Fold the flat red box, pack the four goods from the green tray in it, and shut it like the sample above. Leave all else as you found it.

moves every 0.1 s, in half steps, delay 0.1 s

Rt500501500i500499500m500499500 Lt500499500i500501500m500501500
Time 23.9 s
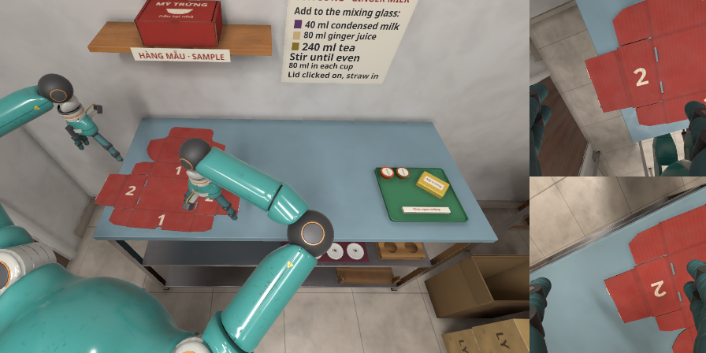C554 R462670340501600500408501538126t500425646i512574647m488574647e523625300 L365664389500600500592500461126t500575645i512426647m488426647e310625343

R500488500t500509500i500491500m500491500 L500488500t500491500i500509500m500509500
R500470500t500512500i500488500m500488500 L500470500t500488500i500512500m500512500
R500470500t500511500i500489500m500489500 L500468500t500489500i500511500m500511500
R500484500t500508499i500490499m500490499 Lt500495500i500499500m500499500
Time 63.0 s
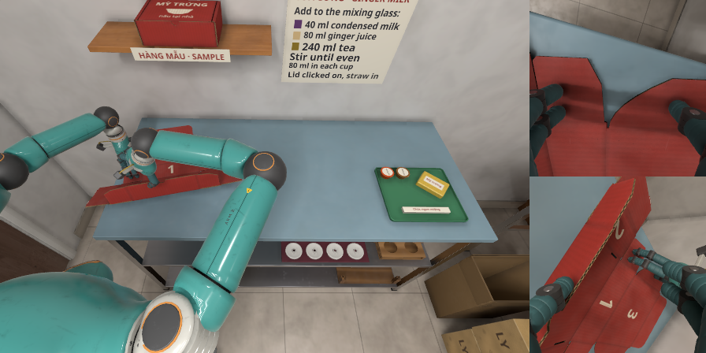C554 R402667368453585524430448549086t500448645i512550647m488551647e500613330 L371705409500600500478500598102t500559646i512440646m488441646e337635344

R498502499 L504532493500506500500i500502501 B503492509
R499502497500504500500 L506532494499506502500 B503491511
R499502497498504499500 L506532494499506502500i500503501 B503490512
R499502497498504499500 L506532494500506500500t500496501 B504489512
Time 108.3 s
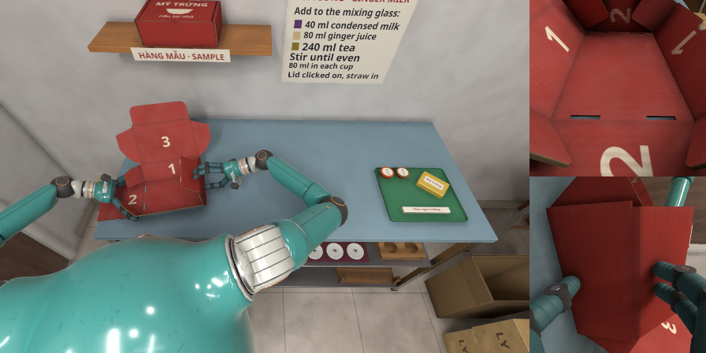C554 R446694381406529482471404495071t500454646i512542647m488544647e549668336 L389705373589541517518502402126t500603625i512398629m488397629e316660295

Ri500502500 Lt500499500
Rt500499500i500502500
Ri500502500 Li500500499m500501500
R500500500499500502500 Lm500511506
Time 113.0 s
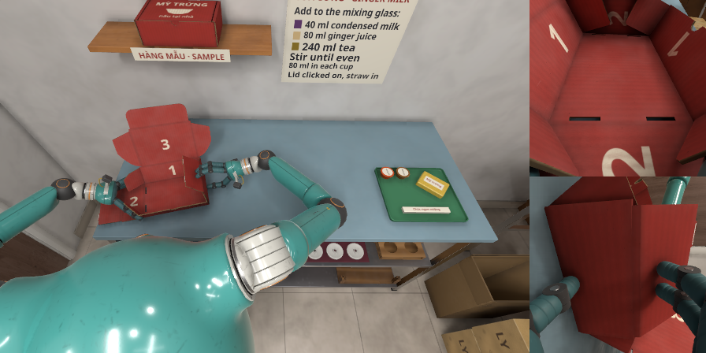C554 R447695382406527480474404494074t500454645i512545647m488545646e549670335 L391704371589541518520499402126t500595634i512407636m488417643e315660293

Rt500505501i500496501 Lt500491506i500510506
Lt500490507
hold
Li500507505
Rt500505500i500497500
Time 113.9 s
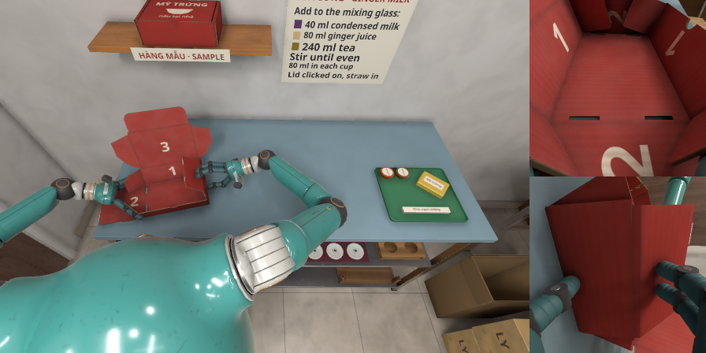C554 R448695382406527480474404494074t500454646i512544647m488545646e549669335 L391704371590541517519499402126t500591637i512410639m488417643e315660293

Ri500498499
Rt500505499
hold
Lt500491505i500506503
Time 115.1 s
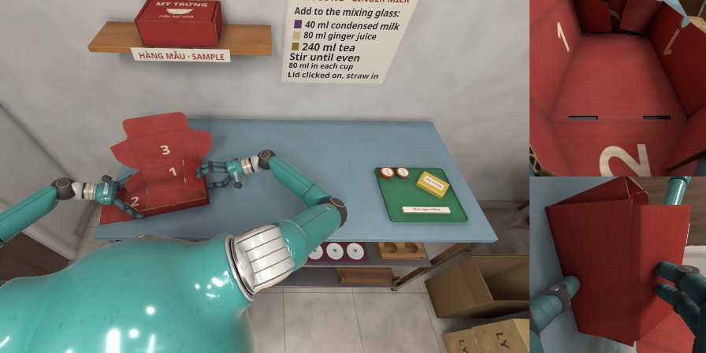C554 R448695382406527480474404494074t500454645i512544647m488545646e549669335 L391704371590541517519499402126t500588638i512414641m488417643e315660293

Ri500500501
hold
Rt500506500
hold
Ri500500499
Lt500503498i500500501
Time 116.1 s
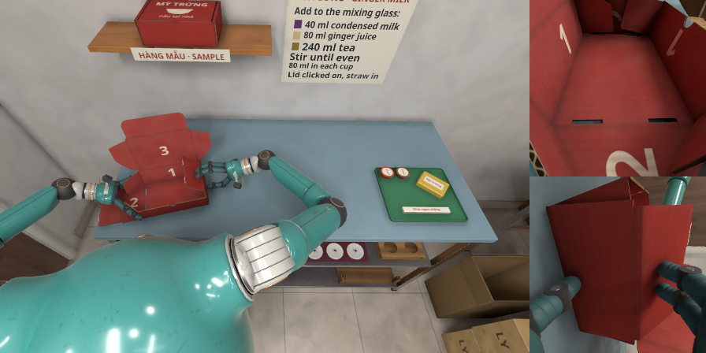C554 R447695382406527480474404494073t500455645i512546646m488545646e548670335 L392704371589541517519499402126t500595633i512412641m488417643e315660293

Rt500503500 Lt500499500
Rt500501500 L502500501500498500500t500492506
Rt500499500
Ri500498500 Lt500494506
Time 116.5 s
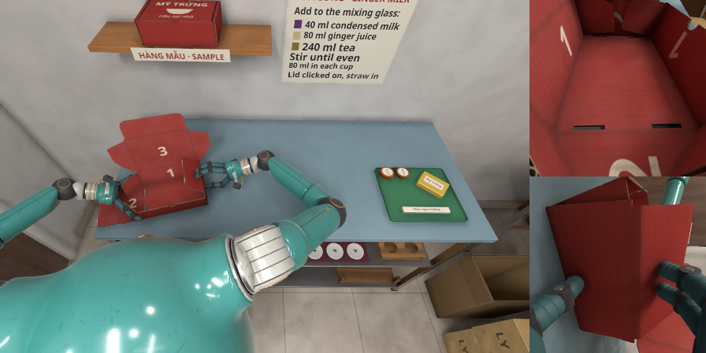C554 R447694382406526480475403495070t500458646i512545646m488545646e548670335 L392704371589541518520499402126t500598630i512414641m488417643e315660293

Rt500498500 Lt500492507
hold
Rt500498501i500499501 Lt500491507
Rt500497501 Lt500489508
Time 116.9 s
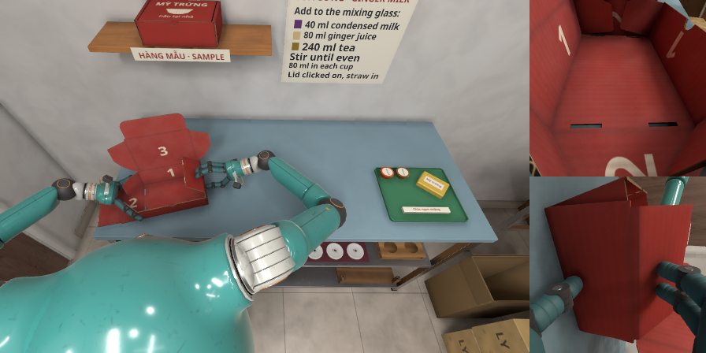C554 R447694382405526480475403494071t500457645i512545646m488545646e548670335 L392704371590541518520499402126t500595633i512413640m488417643e315660293

Lt500488508
Rt500497500 Lt500490506
hold
hold
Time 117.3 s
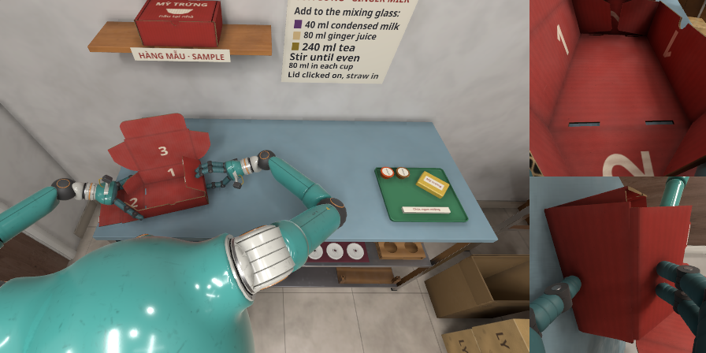C554 R447694382406526480475403494073t500455646i512545647m488545646e548670335 L392704371590541517519499402126t500591637i512413640m488417643e315660293

L506498502502494501500
L508498501502492501500
L511500499500492500500
Ri500499500 L511500499500492500500
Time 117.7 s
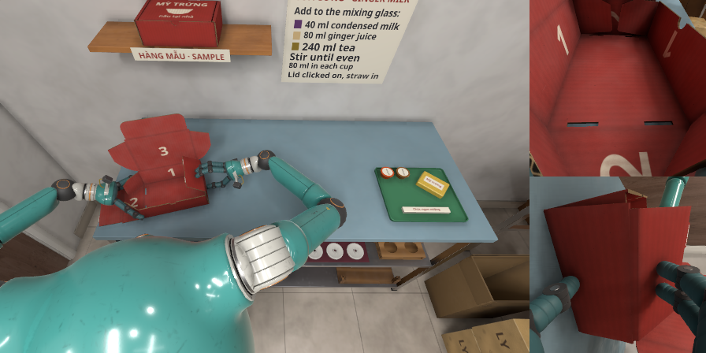C554 R447694382406526480475403494074t500454646i512545647m488545646e548670335 L392704370589541518520499402126t500590637i512412639m488417643e315660293

hold
Lt500504496m500502500
Lt500506495m500501500
Ri500498499 L506500502t500508493m500500499
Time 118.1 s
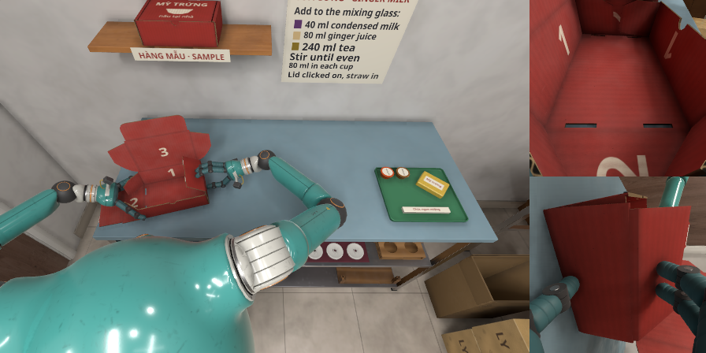C554 R447694382406526480474403494075t500453646i512545647m488545646e548670335 L393704370589541520523499403126t500590637i512411639m488416642e314660292

Lm500501500
Lt500501499
Rt500500499 Lt500496504m500500501
Lt500495505
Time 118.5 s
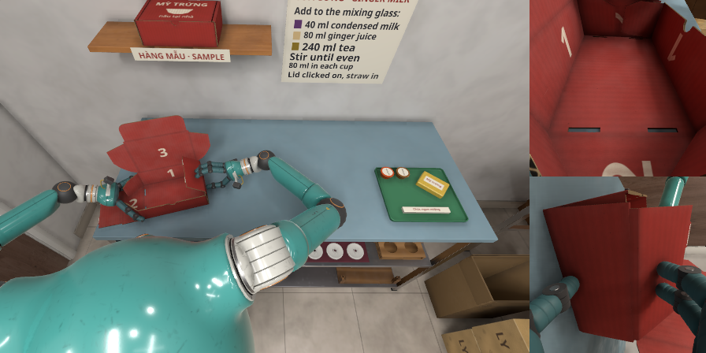C554 R447694382406526480475403494075t500453646i512545646m488545646e548670335 L393704370589541522524499403126t500597630i512412639m488418642e314660291

Lt500491507
Rt500501500 Lt500488509
Ri500498501 Lt500486509m500501500
R498502499 Lt500486509m500500499
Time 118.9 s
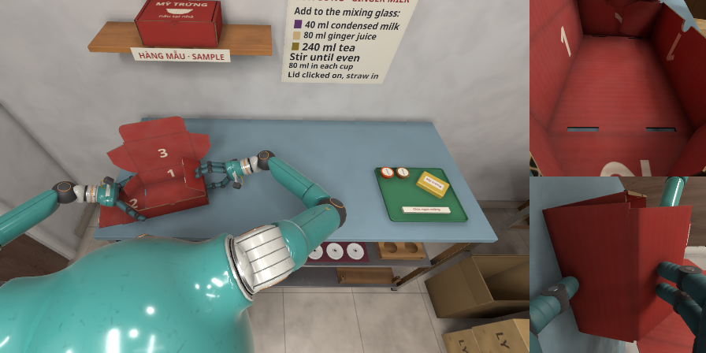C554 R447694382405526480475403495075t500453645i512545646m488545646e548670335 L393704370589541521523499403126t500593635i512412639m488416643e314660291

Rt500502501 Lt500485509m500499499
L503500503t500486508m500500499
Li500504503m500501501
hold
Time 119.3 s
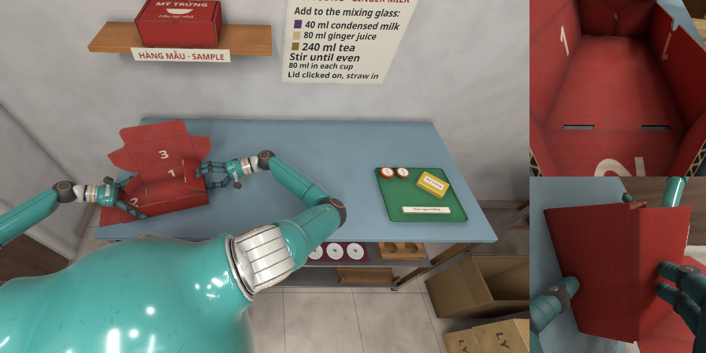C554 R447694382405526480475403494075t500454645i512545647m488545646e548670335 L393704370589541520522499403126t500585641i512412639m488416641e314660292

hold
hold
R492496498502496488500t500509500i500499500m500491500e505476518
R490490499505494477500t500505500i500496500m500496500e506456533
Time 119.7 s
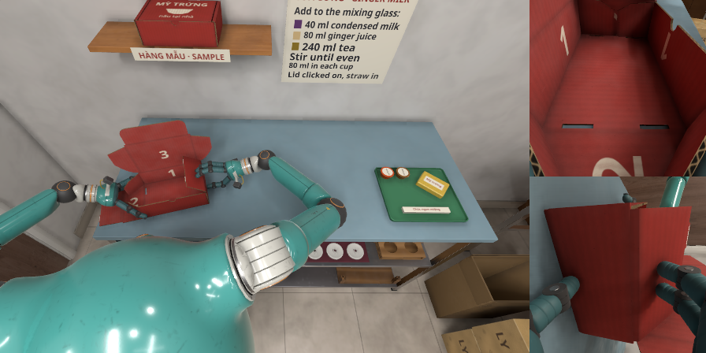C554 R447694382406527480473404494074t500454645i512545647m488545646e548670335 L393704370589541520522499403126t500584641i512411639m488415642e314660292

R491488501506494475500t500506500i500495500m500496500e502452534
R491488501504494474500t500506500i500494500m500496500 Lm500505502
R491488501507494471500i500495500 Lm500507503
R492490499507496471500t500506499i500495500m500495500 Li500506504m500508504
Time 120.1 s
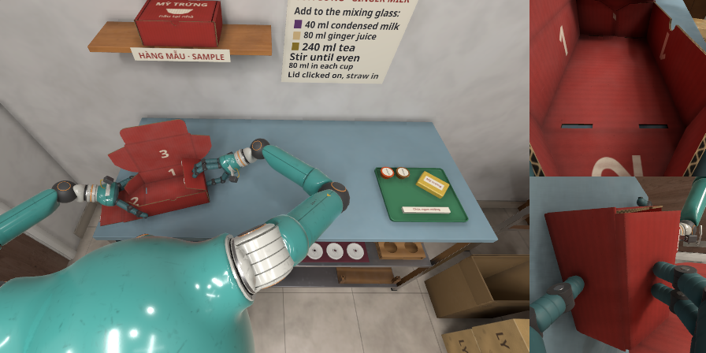C554 R446692382414546478455411488064t500459646i512541646m488540646e549660342 L393704370589541521523499403126t500583642i512410639m488415641e314660292

R490492497507498471500t500506499i500495500m500495500 Lm500510505
R490494497507500471500t500506499i500495500m500495500 Lm500510505
R490492497507500471500t500505500i500495500m500495500 Li500507504
R490492497507500473500t500505500i500496500m500496500
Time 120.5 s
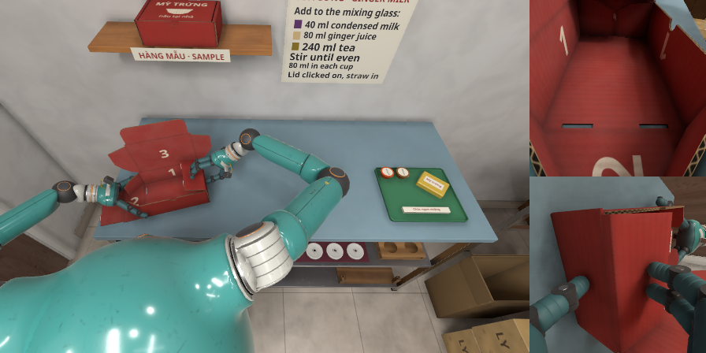C554 R445691382427565480437424483054t500464645i512536646m488535646e548651349 L393704370589541521523499403126t500583642i512410639m488416642e314660292

R492496498504500482500t500505500i500496500m500496500
Rt500506499
Ri500497500m500497500
Rm500497500
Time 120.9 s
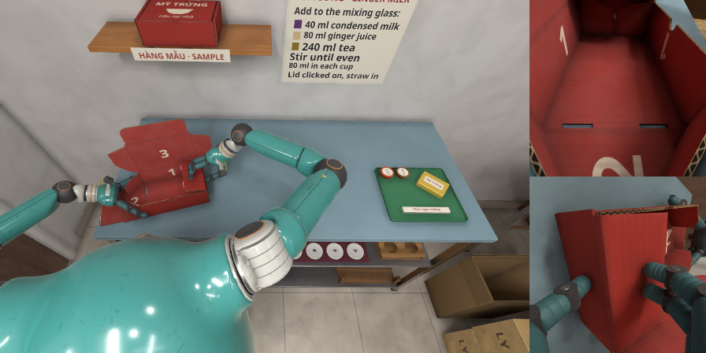C554 R444690382434573482430431481050t500465645i512533646m488532646e545646352 L393704370589541521524499403126t500583642i512411639m488416642e314660292

hold
R496500499501500498500t500506500
R494502498504500487500m500497500
R490502499506500475500
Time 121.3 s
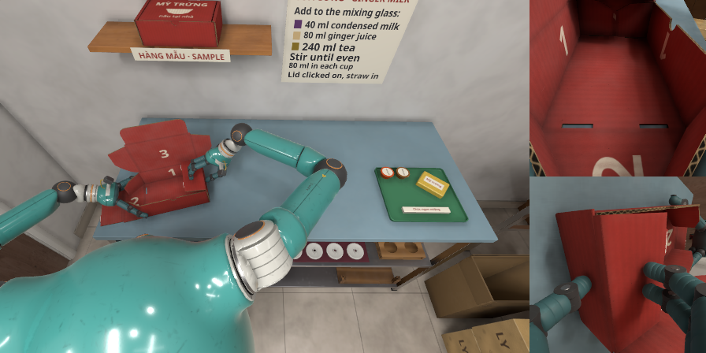C554 R444690382435574482428433481049t500466645i512532646m488532646e545646352 L393704370589541521524499403126t500583642i512411639m488416642e314660292

R487502500508500469500t500505499
R489504501509500467500i500498500
R490504499509500467500t500507499i500496500m500497500
R490506499507500471500
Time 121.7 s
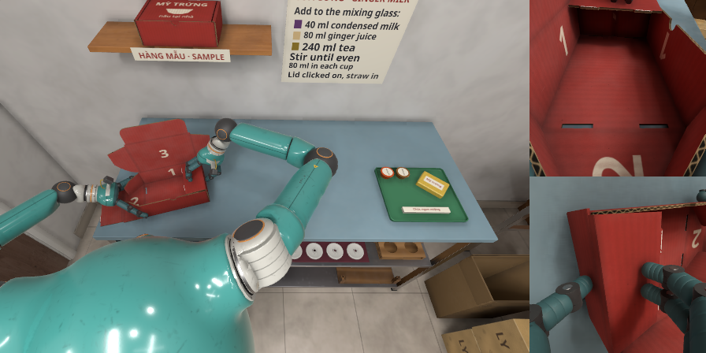C554 R443691382454588487415453477046t500467645i512530646m488530646e539641358 L393704370589541521524499403126t500583642i512411639m488416642e314660291

R492516499505500478500m500497500
R492522499504500487500
R494518498e487498506
hold
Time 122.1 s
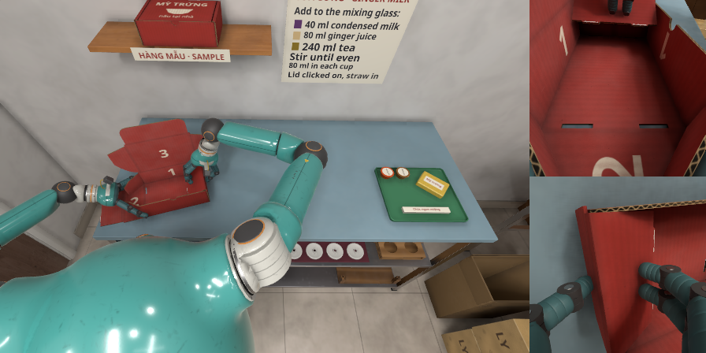C554 R442694383467594491409466475042t500469645i512528646m488528646e532639362 L393704370589541522524499403126t500583642i512411639m488416642e314660291

Rt500504500i500501500m500499500
Rt500503500m500501500
R496506499t500505500i500500499m500499500
R495510503499498496500t500506499i500499500
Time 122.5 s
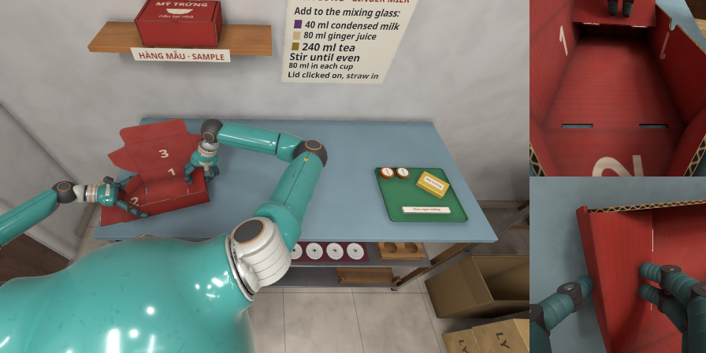C554 R442694383467594491409466475043t500468645i512528646m488528646e532638363 L393704370589541522524499403126t500583642i512411639m488416642e314660291

R496514507501496492500
R497516510503496490500t500505499
R497516510503498490500
R500514506503498490500i500498500
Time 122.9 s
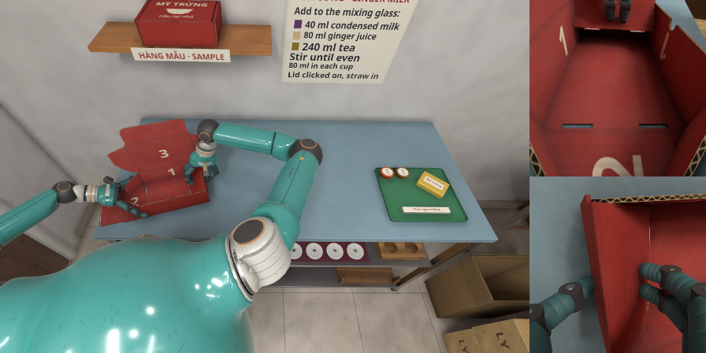C554 R442697384473596492408472473041t500470645i512528646m488528646e529638364 L393704370589541522524499403126t500583642i512411639m488416642e314660291

R504514506503500490500t500505500i500496500m500496500
R505514504503500490500
R506514502503500490500i500496500m500495500
R508514502503500490500t500504499i500495499m500495499
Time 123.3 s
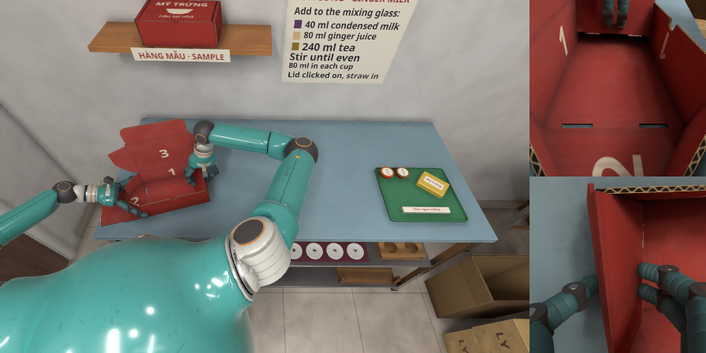C554 R443699385480598494406479472035t500474645i512526646m488526646e526638365 L393704370589541522524499403126t500583642i512411639m488416642e314660291

R508512502503500490500t500505499i500495499m500494499
R506510502502500492500t500507498i500495499m500494499
R506510502502500492500t500506498i500495499m500494499
R511512504502500492500t500506499i500494499m500494499
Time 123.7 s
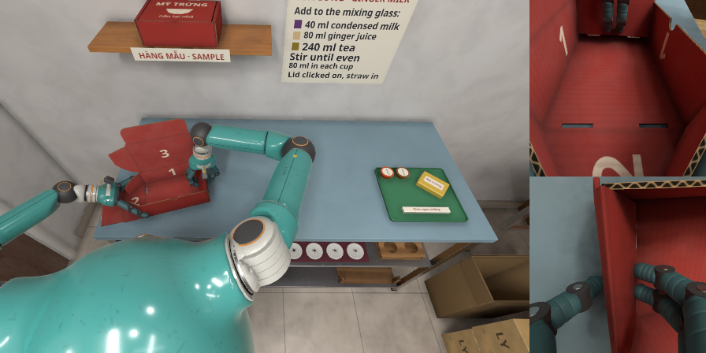C554 R444701385486599496405485471026t500479644i512522646m488522645e524638366 L394704370589541521524499403126t500583642i512411639m488416642e314660292

R513512504501500492500t500506499i500493499m500493499
R511512504i500492498m500492498
Rt500505499i500491498m500491498 Lm500502501
Rm500490498
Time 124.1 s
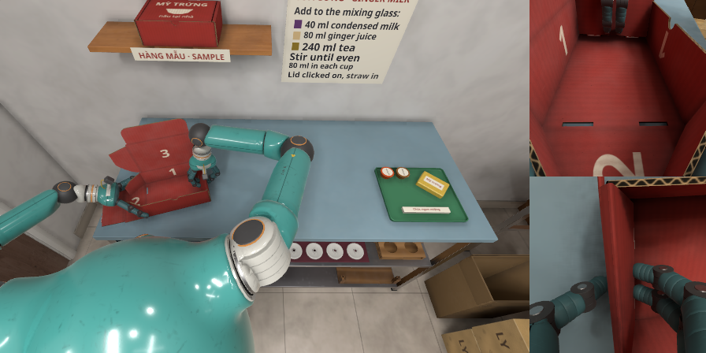C554 R445702386489599497405489471020t500483643i512521645m488521645e523638366 L394704370589541521524499403126t500583642i512412640m488417642e314660292

Rt500505499i500491498 Lm500503502
Rt500506498m500490498 Lm500506503
Rt500509497i500489497m500488497 Lm500508504
Rt500510497i500488497m500488497 Lm500510505
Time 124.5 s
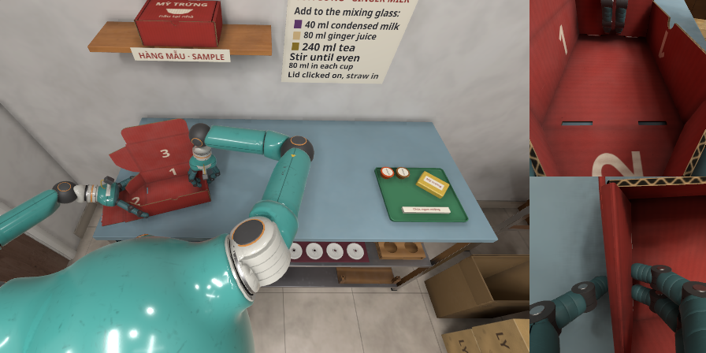C554 R446702386490599497405489471018t500484643i512519645m488519645e523638366 L393704370589541521524499403126t500582642i512412640m488416642e314660292

Rm500487496
Rt500511496i500488496m500487496
Ri500488496m500487496 Lm500502501
Rt500512495i500487495m500486495 Lm500503501
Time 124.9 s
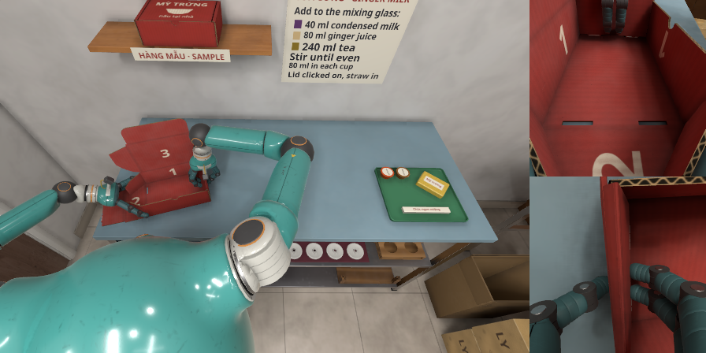C554 R446702386490599497405489471015t500485643i512517645m488517645e523638366 L393704370589541521524499403126t500582642i512412640m488416642e314660292

Rt500513495i500485495m500484495 Lm500504502
Lm500506503
Rt500514494i500485494m500484494 Lm500508504
Rt500515494i500485494m500484494 Lm500509504
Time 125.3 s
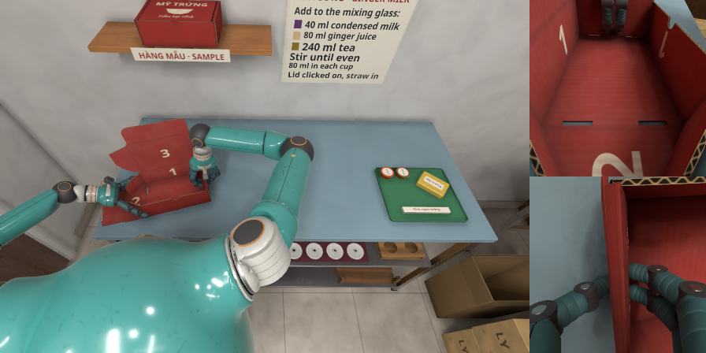C554 R446702386490599497405489471013t500486643i512516645m488516646e523638366 L393704370589541521524499403126t500582642i512412640m488416642e314660292

hold
Rt500517493i500483494m500482493
Rt500518492i500482493m500481492
hold
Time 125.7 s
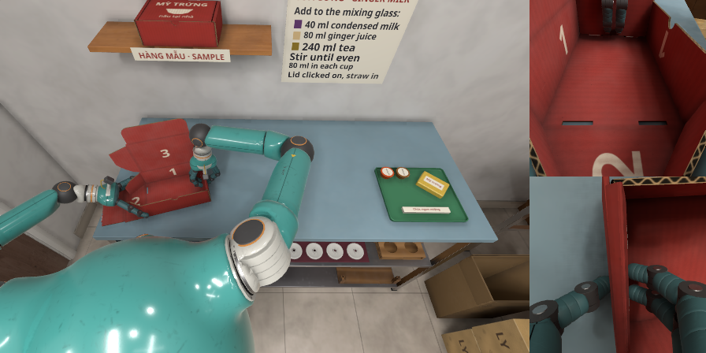C554 R446703386490599497405490471012t500487643i512515645m488515645e523638366 L393704370589541521524499403126t500582642i512412640m488417642e314660292

Rt500519491i500481492m500480491
hold
hold
R498504499t500510496i500490496m500489496
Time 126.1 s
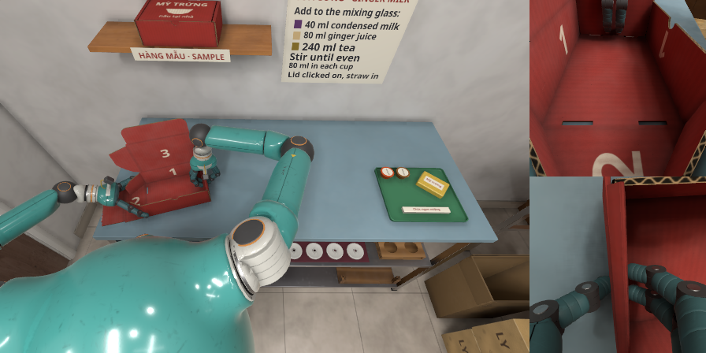C554 R446703386490599497405490471010t500487643i512515645m488515645e523638366 L393704370589541521524499403126t500582642i512412640m488417642e314660292

R496504499t500501500i500499500m500499500
R492504498500500500500t500499500i500502500m500502500
R490504497501500498500t500498500i500503500m500503500
R490504497t500498500i500504500m500504500
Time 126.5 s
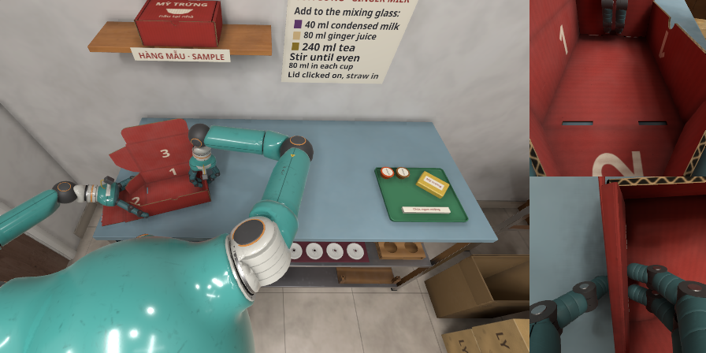C554 R446703386491600497405490471016t500484644i512516646m488517646e522638366 L393704370589541521524499403126t500582642i512412640m488417642e314660292

R490502497t500499499
R490502497t500500499i500503500m500503500
R490502497500500500500
Rt500503499
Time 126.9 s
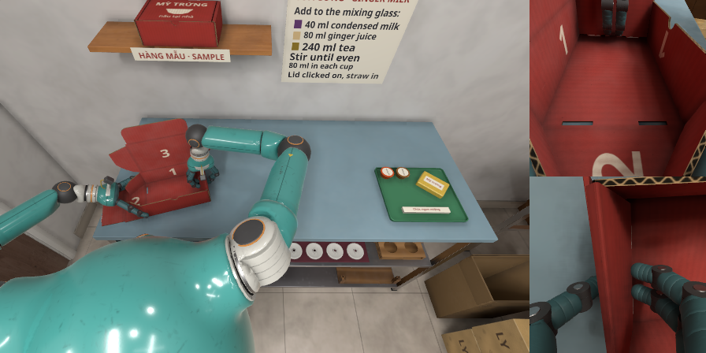C554 R444703385492600497405491471025t500479644i512521646m488521646e521639367 L393704370589541521524499403126t500582642i512412640m488417642e314660292

hold
Rt500505498
Rt500506498m500499499
Rt500498501i500498500m500501500
R499502497t500506499i500494499m500494499
R501502498t500516495i500487496m500487496
R504502501t500526489i500481493m500480493
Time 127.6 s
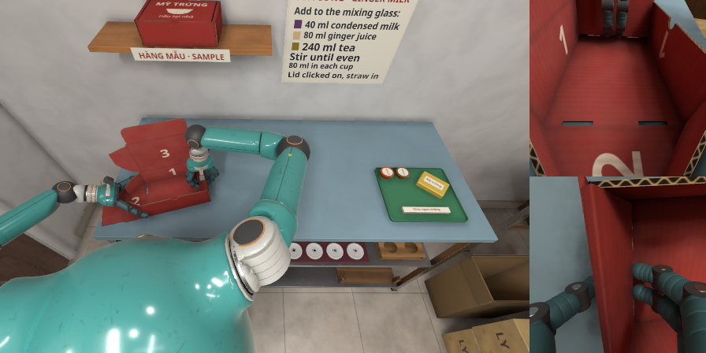C554 R444703385492600497405492471025t500478644i512520646m488520645e520639367 L393704370589541521524499403126t500582642i512412640m488417642e314660291

R504500501i500485494m500484494
R502498501t500523490i500486495m500485495
R502498501i500486495
R502500501i500485494m500485494
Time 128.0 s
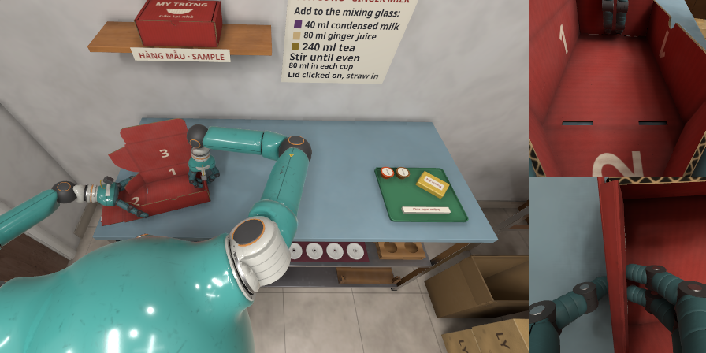C554 R446703386492600497405492471011t500486642i512514644m488514644e521639367 L393704370589541521524499403126t500582642i512412640m488417642e314660291

R502500501i500484494m500483494
R502498501i500483493
hold
hold
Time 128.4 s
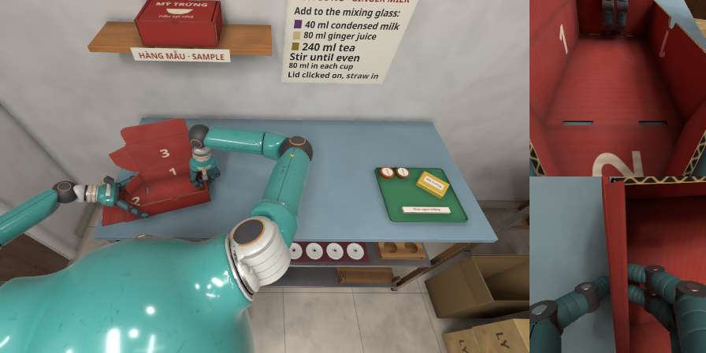C554 R446703386492600497405491471009t500487642i512513645m488513645e522639366 L393704370589541521524499403126t500582642i512412640m488417642e314660292

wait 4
R501498498
hold
hold
hold
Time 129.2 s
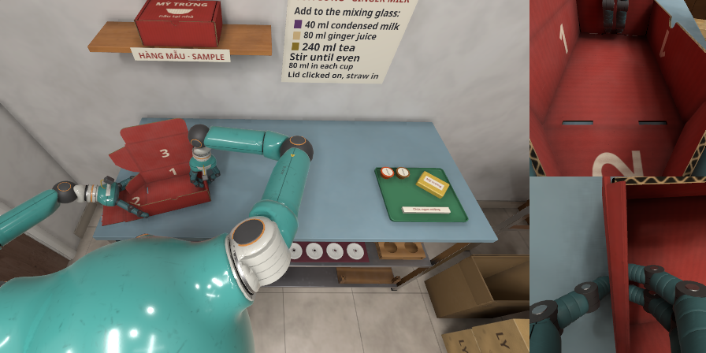C554 R446703386492600497405491471009t500487642i512513645m488513645e522638366 L393704370589541521524499403126t500582642i512412640m488417642e314660292

Rt500514494i500489496m500488495 Lt500496502i500502501m500501500
Rt500510496i500492497m500491496 Lt500499500i500500501m500500501
Rt500508498i500494498m500493497 Lt500502499i500498499m500499499
Rt500506498i500495498m500494498 Lt500503498i500498498m500498498
Rt500505499i500496499m500496499 Lt500504497i500497497m500497497
Rt500504499i500498499m500497499 Lt500506495i500495495m500493495
